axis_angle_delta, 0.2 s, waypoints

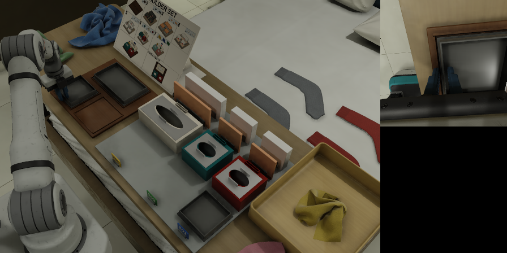R 375 579 32, 0 0 -100, 100 2 0, 15. Camera 32 -579 1145, 43 49 -76, 76 -66 0

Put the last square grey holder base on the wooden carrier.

position: 0.2 -1.0 2.5
